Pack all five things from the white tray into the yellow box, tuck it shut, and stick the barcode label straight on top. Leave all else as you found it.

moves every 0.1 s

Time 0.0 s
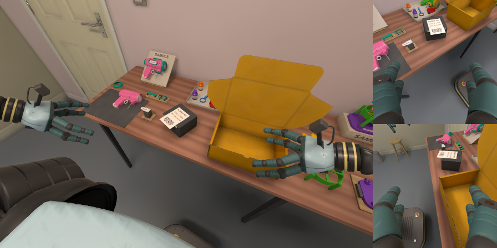C549 R551590303426554541553509584112t519434631i519566631m481566631r481434631e606595214 L417589329565567535547500412111t519566631i519434631m481434631r481566631e394593246 E528549

R500500499 L500499499
E490504
E465513
E433525
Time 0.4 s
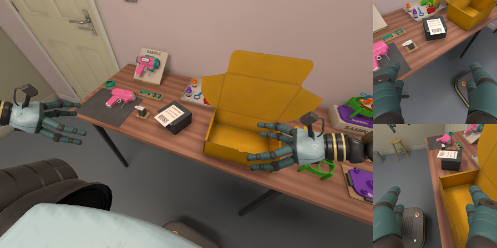C551 R545589308423554535546509588112t519434631i519566631m481566631r481434631e607595223 L409588322562567540554500416111t519566631i519434631m481434631r481566631e393592238 E524551

E410534
E406536
E424529
hold
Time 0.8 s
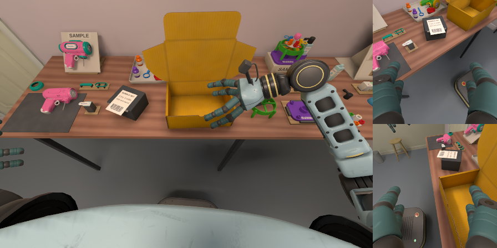C559 R514587322416554505511509599112t519434631i519566631m481566631r481434631e602592266 L382586286543567560581500441111t519566631i519434631m481434631r481566631e398589202 E503559

hold
R501499499
hold
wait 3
R500499499 L501499499
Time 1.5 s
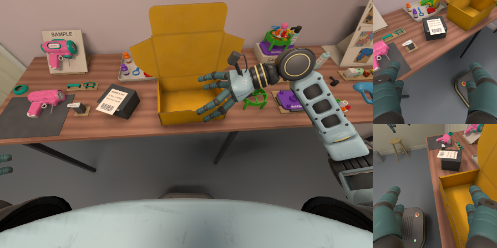C560 R511586323416554501507509599112t519434631i519566631m481566631r481434631e601592270 L380586281541567562583500445111t519566631i519434631m481434631r481566631e400589198 E500560

R500495499e500495500 L501495499e500496500
R501489499e500489500 L501489499e500489500
R501481499e500482500 L501481499e500481500
R501475499e500477501 L501475499e499477500
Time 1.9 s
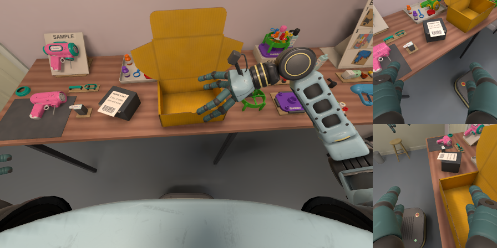C560 R511586322416554501507509599112t519434631i519566631m481566631r481434631e601593270 L380585281541567562583500445111t519566631i519434631m481434631r481566631e399590198 E500560

R500470499e500474502 L500470499e498474501
R501470499e500473502 L500470499e498473501
R501472499e500474501 L500472499e499474501
R501474499e500475500 L501474499e500475500
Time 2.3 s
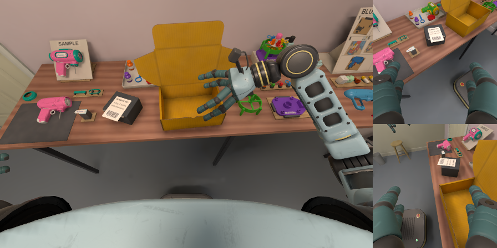C560 R511585323416554501507509599112t519434631i519566631m481566631r481434631e601592271 L380584281541567562583500445111t519566631i519434631m481434631r481566631e399590198 E500560

R500474499e500475500 L501474499e500475500
R500474499e500475500 L501473499e500475500
R501476499e500475499 L501475499e501475500
R501475499e500475499 L501474499e500474500
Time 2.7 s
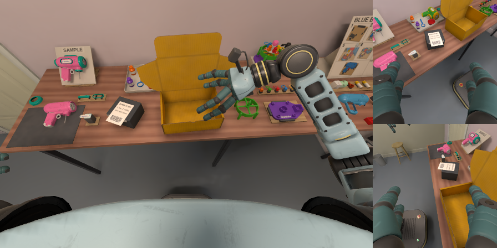C560 R511585322416554501507509599112t519434631i519566631m481566631r481434631e601592271 L380584281541567562583500445111t519566631i519434631m481434631r481566631e399590198 E500560

R501475499e500475499 L501475499e500474500
R501474499e500474500 L500474499e500474500
R501474499e500474500 L500474499e500475500
R501474499e500475500 L500474499e500475500
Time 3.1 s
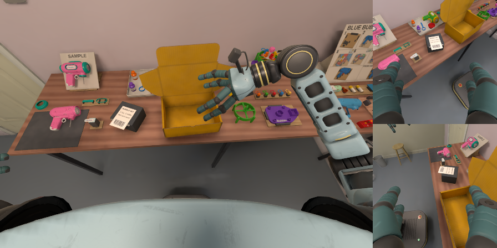C560 R511585323416554501507509599112t519434631i519566631m481566631r481434631e601592271 L380584281541567562583500445111t519566631i519434631m481434631r481566631e399590198 E500560

R500475499e500475500 L501474499e500475500
R500477499e500476499 L501477499e502476499
R501482499e500478497 L501482499e504478498
R501490499e500486497 L501490499
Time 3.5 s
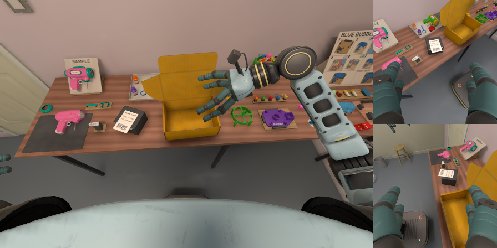C560 R511586323416554501507509599112t519434631i519566631m481566631r481434631e601593271 L380585282541567562583500445111t519566631i519434631m481434631r481566631e399590198 E500560

hold
hold
hold
R511499497500502500500
R522501496501505500500
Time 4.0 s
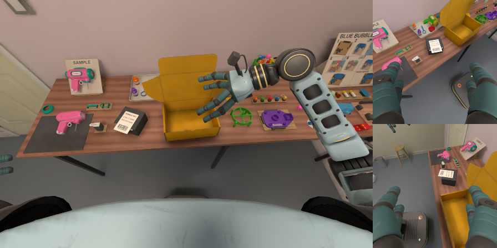C560 R511587322416554502507509599112t519434631i519566631m481566631r481434631e602592269 L380586281541567562583500445111t519566631i519434631m481434631r481566631e400589198 E500560

R538504496501509499500
R550506497501512498500
R558508498501515497500
R560509499501516497500
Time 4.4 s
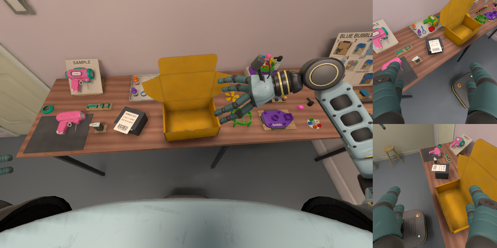C560 R527589322418555514521507597112t519434631i519566631m481566631r481434631e611588256 L380586282541567562583500445111t519566631i519434631m481434631r481566631e400589198 E500560

R560511500501516496500e519485450
R560511501501516496500e508495454 L500499499
R561512500501516496500
R561512499500517496500
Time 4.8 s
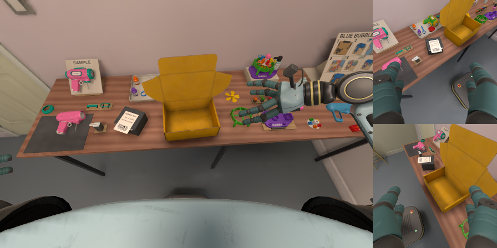C560 R548592323424558530540505591112t519434631i519566631m481566631r481434631e616585239 L380586282541567562583500445111t519566631i519434631m481434631r481566631e399589198 E500560

R561513496500517495500
R561513494500518495500
R561513491500518496500
R560513490499519496500
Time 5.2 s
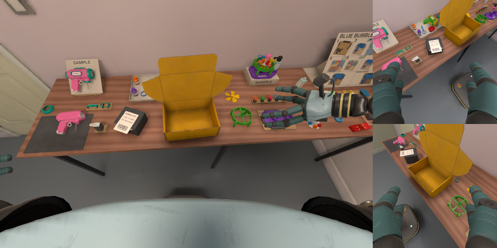C560 R570597322435561545558502581112t519434631i519566631m481566631r481434631e611590225 L380586282541567562583500445111t519566631i519434631m481434631r481566631e399589198 E500560

R557512489499518497500
R552511489499517497500
R541509491499513498500
R530507493499510498500
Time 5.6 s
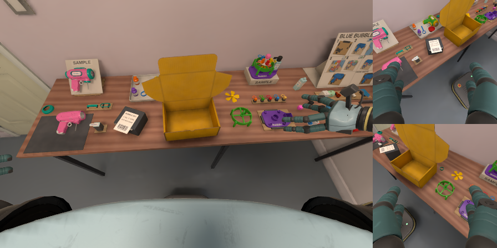C560 R589601319447563557573500568112t519434631i519566631m481566631r481434631e606592217 L380586282541567562583500445111t519566631i519434631m481434631r481566631e399589198 E500560

R517504496
R508502498
hold
hold
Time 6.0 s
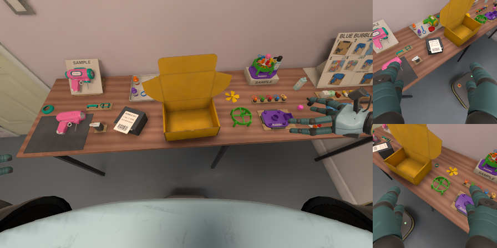C560 R593602318451564559577500564112t519434631i519566631m481566631r481434631e605593216 L380586282541567562583500445111t519566631i519434631m481434631r481566631e399589198 E500560

hold
B501502497
B502508489
B505517477
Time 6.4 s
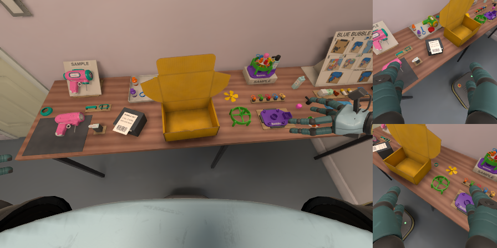C560 R593602318450564559577500564112t519434631i519566631m481566631r481434631e604593217 L380585282540567562584501445111t519566631i519434631m481434631r481566631e399589198 E500560

B508527465
B510535454
B512541445
B515547437
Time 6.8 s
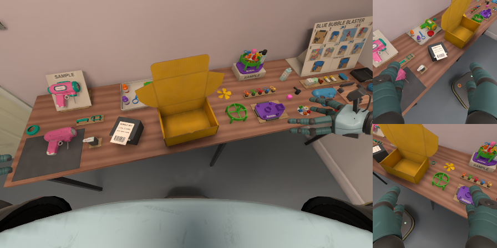C560 R593602318451564559577500564112t519434631i519566631m481566631r481434631e607593218 L380586282541567562583500445111t519566631i519434631m481434631r481566631e402589196 E500560

B517552431
B518555426
B519556424
B519556424
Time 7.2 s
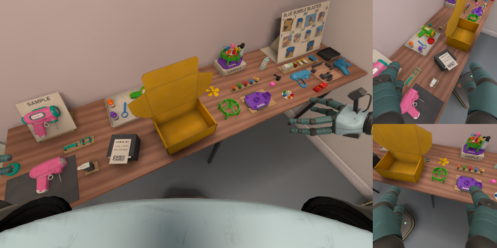C560 R593602318451564559577500564112t519434631i519566631m481566631r481434631e608593218 L380586282541567562583500445111t519566631i519434631m481434631r481566631e403589195 E500560

B518555426
B517553429
B516549434
B514543441
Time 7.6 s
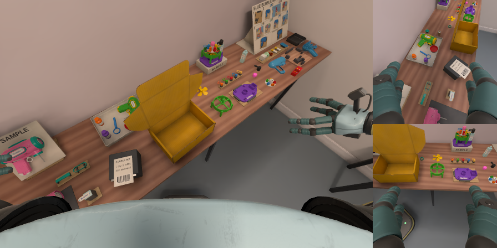C560 R593601318451564559577500564112t519434631i519566631m481566631r481434631e608593218 L380586282541567562583500445111t519566631i519434631m481434631r481566631e403589196 E500560

B512536451
B509529461
B506521472
B503512484
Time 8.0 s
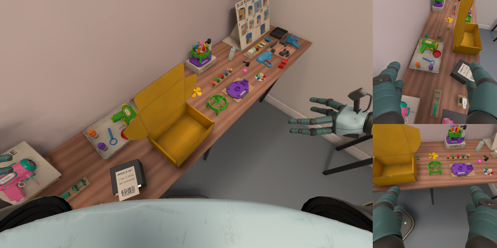C560 R594602318451564559577500564112t519434631i519566631m481566631r481434631e606593216 L381586281541567562583500445111t519566631i519434631m481434631r481566631e401589197 E500560

hold
hold
hold
hold
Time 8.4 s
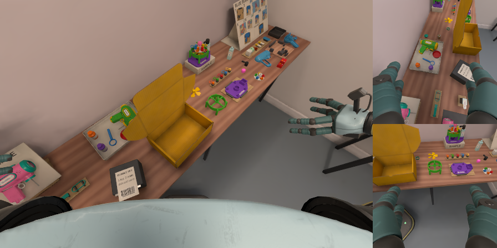C560 R593602318451564559577500564112t519434631i519566631m481566631r481434631e604593216 L380585282541567562583500445111t519566631i519434631m481434631r481566631e399589199 E500560

hold
hold
hold
hold
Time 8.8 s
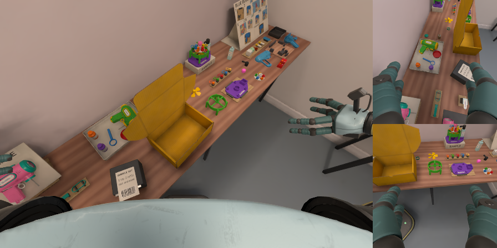C560 R593602318451564559577500564112t519434631i519566631m481566631r481434631e605593215 L380586282541567562583500445111t519566631i519434631m481434631r481566631e400589198 E500560

hold
B502494506
B507482519
B514468533
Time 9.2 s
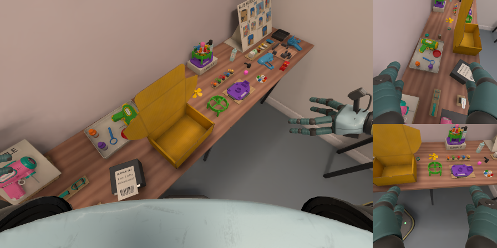C560 R594601318451564559577499564112t519434631i519566631m481566631r481434631e605593214 L381586282541567562583500445111t519566631i519434631m481434631r481566631e400589200 E500560

B519458544
B522451551
B522449553
B521453550
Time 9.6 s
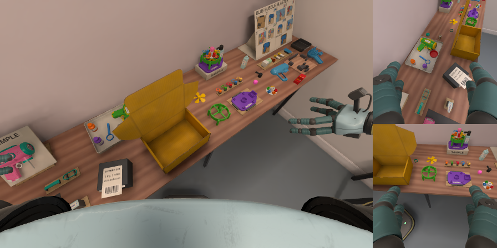C560 R593602318450564559577500564112t519434631i519566631m481566631r481434631e600593212 L380585281540567562583501445111t519566631i519434631m481434631r481566631e395589199 E500560

B517461541
B512472529
B506486515
hold
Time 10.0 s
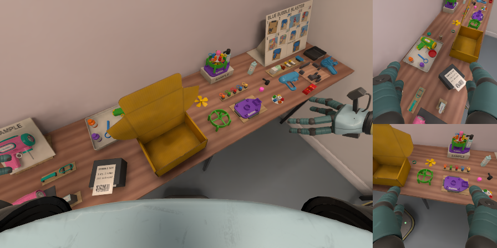C560 R592602318450564559576500564112t519434631i519566631m481566631r481434631e603593215 L379585281540568562584500445111t519566631i519434631m481434631r481566631e397589198 E500560

hold
hold
hold
hold
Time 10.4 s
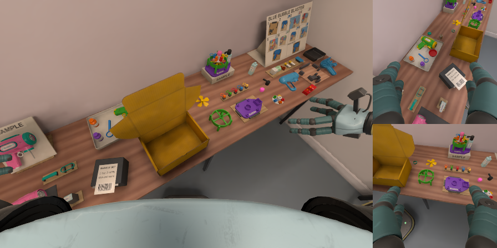C560 R593602318451564559577500564112t519434631i519566631m481566631r481434631e605593216 L380586282541567562583500445111t519566631i519434631m481434631r481566631e400589199 E500560

hold
hold
hold
L500507505500498500500t500498500i500503500m500503500r500497500
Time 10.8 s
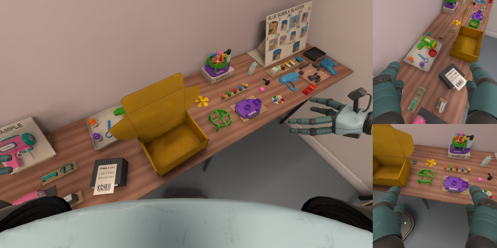C560 R593602318451564559577500564112t519434631i519566631m481566631r481434631e605593216 L380586282541567562584500445111t519566631i519434631m481434631r481566631e399589198 E500560

L502515513499495500500t500488500i500512500m500512500r500488500
L505526524499491501500t500488500i500512500m500512500r500488500
L506535533498488501500t500489500i500511500m500511500r500489500
L507541539498486501500t500489500i500511500m500511500r500489500
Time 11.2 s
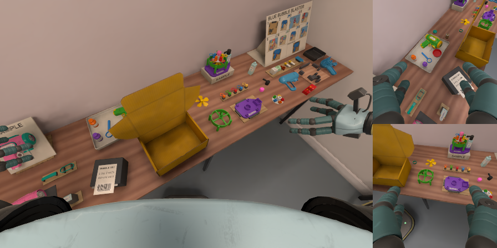C560 R593602318451564559577500564112t519434631i519566631m481566631r481434631e605593216 L381596291533569565589500455091t519553631i519446631m481446631r481554631e401591199 E500560

L507544542498485501500t500489500i500511500m500511500r500489500
L508544543498485502500t500489500i500511500m500511500r500489500
L508544544497484502500t500489500i500511500m500511500r500489500
L508543544497484502500t500489500i500511500m500511500r500489500
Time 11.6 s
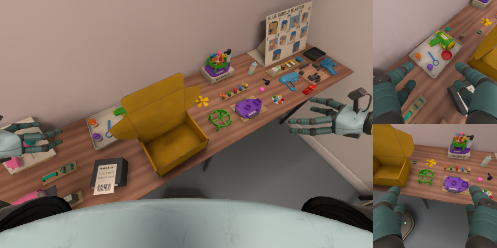C560 R593602318451564559577500564112t519434631i519566631m481566631r481434631e605593216 L384611306520572567596499472065t519540631i519458631m481458631r481542631e402595202 E500560

L508543544497484501500t500489500i500511500m500511500r500489500
L509542545497485501500t500488500i500511500m500511500r500489500
L509542546497485501500t500488500i500512500m500512500r500488500
L509541546496484501500t500489500i500512500m500512500r500488500
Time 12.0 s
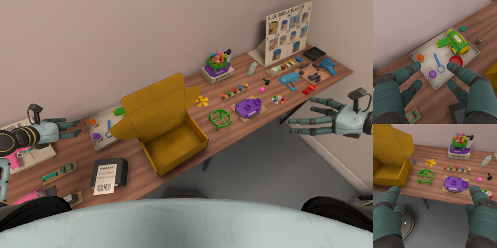C560 R593602318451564559577500564112t519434631i519566631m481566631r481434631e605593215 L386627322507575566599499490038t519526632i519471632m481471632r481529632e399599211 E500560

L510541546496483501500t500494500i500507500m500507500r500493500
L511540547495483501500t500497500i500506500m500506500r500494500
L511539547495482501500t500496499i500505499m500505499r500495499
L512538545495482500500t500493498i500510497m500510497r500490497
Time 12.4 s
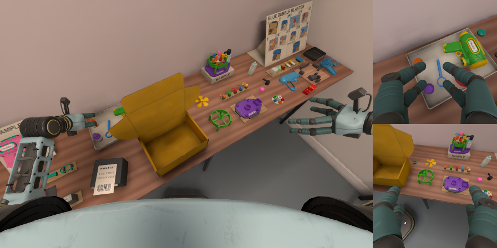C560 R593602318451564559577500564112t519434631i519566631m481566631r481434631e605593215 L389641339494579561599500511025t519520631i519478631m481478631r481522631e401606227 E500560

L511536541496483500500t500500499i500502500m500502500r500498500
L509531531497488500500t500502500
L506525520498492500500i500497501m500497501r500503501
L503516510
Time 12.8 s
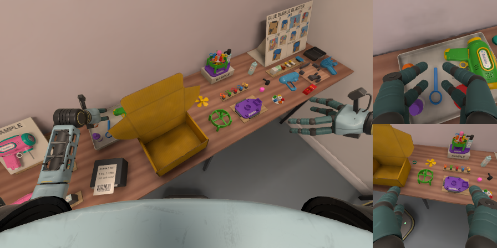C560 R593602318451564559577500564112t519434631i519566631m481566631r481434631e604593215 L392652349486581557597500525024t519520631i519480631m481480631r481520631e408611241 E500560

hold
hold
hold
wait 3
L499499498
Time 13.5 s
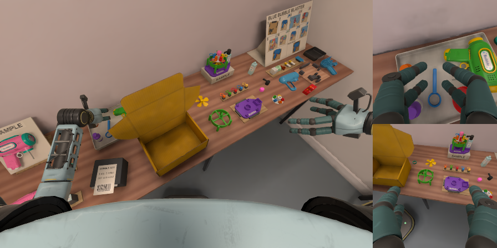C560 R593602318451564559577500564112t519434631i519566631m481566631r481434631e604593215 L392653350485581557597500525025t519520631i519479631m481479631r481521631e409612243 E500560

hold
hold
hold
L499508500
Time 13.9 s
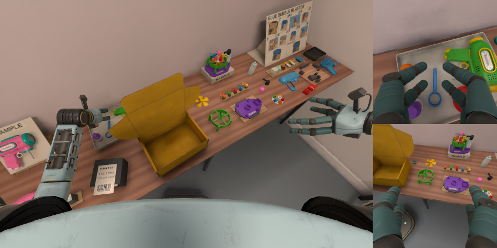C560 R593602318451564559577500564112t519434631i519566631m481566631r481434631e604593215 L392653350485581557597500525025t519520631i519479631m481479631r481521631e409612243 E500560

L499517502
L498525503
L498528503
L499528503
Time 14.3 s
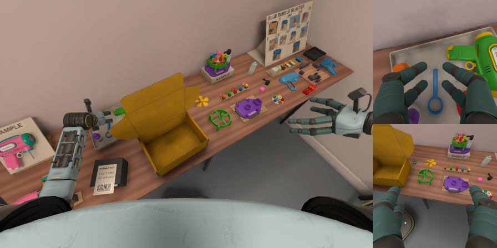C560 R593602318451564559577500564112t519434631i519566631m481566631r481434631e605593215 L391662351485581557597500525025t519520631i519479631m481479631r481521631e411612244 E500560

L499526502t500496500i500505500m500505500r500495500
L499523502
L499520501i500505500m500505500r500495500
L500513501t500496500i500505500m500505500r500495500
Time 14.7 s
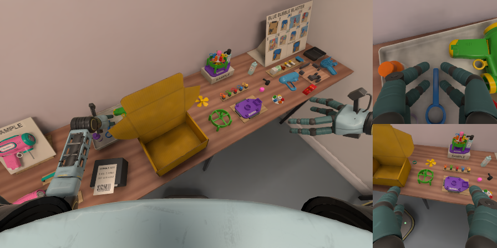C560 R593602318451564559577500564112t519434631i519566631m481566631r481434631e604593215 L391671352485581557597500525016t519517631i519484631m481484631r481516631e412613246 E500560

L500506500t500496500i500505500m500505500r500495500
Li500505500m500505500r500495500
Lt500496501i500505500m500506500r500495500
Lt500496501i500505500r500494500
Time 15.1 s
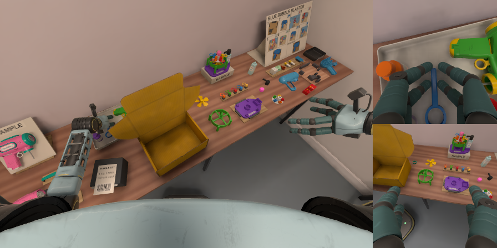C560 R593602318451564559577500564112t519434631i519566631m481566631r481434631e604593215 L391671353485581557597500525006t519512631i519489631m481486632r481512631e413613247 E500560

Lt500496500i500505500m500507499r500497500
Lt500494500i500505500m500502499r500500499
Li500503500m500504499r500497499
Lt500496498i500505497m500510496r500491496
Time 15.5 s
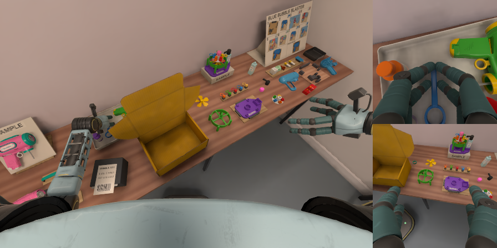C560 R593602318451564559577500564112t519434631i519566631m481566631r481434631e604593215 L391671353485581557597501525000t519507632i519493632m481486632r481511631e413613247 E500560

L500501500t500493495i500512493m500517493r500483493e496499499
L500497500t500493495i500513493m500518492e496498499
L501492500t500499499i500502499m500508497r500494498
L500483500t500499500r500495498
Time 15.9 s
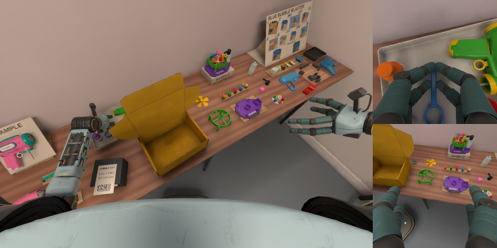C560 R593602318451564559577500564112t519434631i519566631m481566631r481434631e605593215 L391670352485581556597500525000t519507630i519494630m481487632r481510631e412613247 E500560

L500476499t500500499i500501499
L499476498t500499500
L499480498
L499487499t500499500
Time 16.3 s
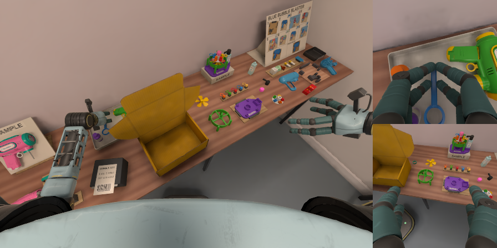C560 R593602318451564559577500564112t519434631i519566631m481566631r481434631e604593215 L391662352485581557597500525000t519508630i519494630m481487632r481510631e410612246 E500560

hold
Lt500498499i500503499
hold
hold
L502493492500503500500
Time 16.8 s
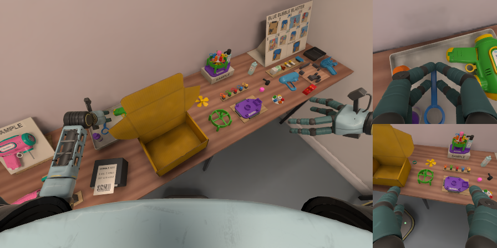C560 R593602318451564559577500564112t519434631i519566631m481566631r481434631e604593215 L391661352485581557597500525000t519507630i519494630m481487632r481510631e410612245 E500560

L505487484499507500500
L508480469498512499500
L512476456498517499500e477487457
L516476447498521499500
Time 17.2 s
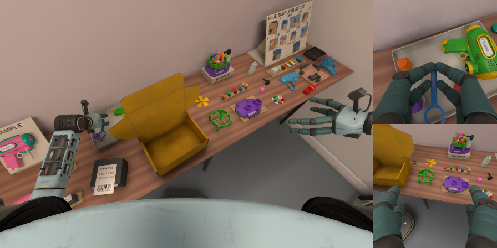C560 R593602317451564559577500564112t519434631i519566631m481566631r481434631e604593215 L394655343492582557599500514000t519507630i519494630m481487632r481510631e406610235 E500560

L519478443498523500500
L522481441497523500500
L524484441498522500500
L528488442499521499500
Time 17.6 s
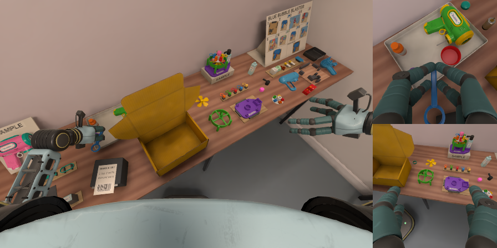C560 R593602318451564559577500564112t519434631i519566631m481566631r481434631e605593215 L401648323507583555599501487000t519507630i519494630m481487632r481510631e400602217 E500560

L532493443500520499500
L538496447500520499500
L544497452501519499500
L551497462501519499500
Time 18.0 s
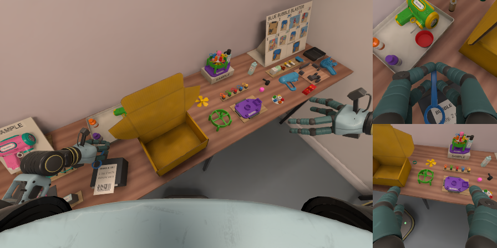C560 R593602318451564559577500564112t519434631i519566631m481566631r481434631e605593216 L415646305520583552593501464000t519507630i519494630m481487632r481510631e402593200 E500560

L556495472501518499500e502485483
L561493484501518498500
L563492494501517498500
L563491505501516498500
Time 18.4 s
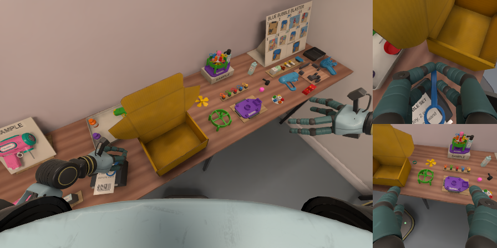C560 R593602318451564559577500564112t519434631i519566631m481566631r481434631e604593216 L435644297531582548583501445000t519507630i519494630m481487632r481510631e402590197 E500560

L563491513500515499500
L562492519500514499500
L560495524500513499500
L559501528500513499500
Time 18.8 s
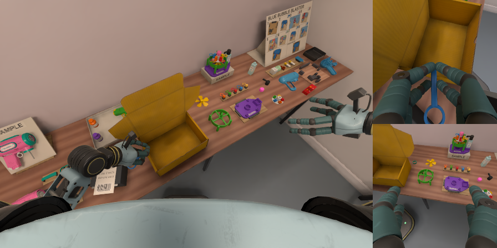C560 R593602318451564559577500564112t519434631i519566631m481566631r481434631e604593215 L457641303539582542573500432000t519507630i519494630m481487632r481510631e404602210 E500560

L557508529500512499500
L552519528500512499500
L546529524500511499500
L538540520501510499500
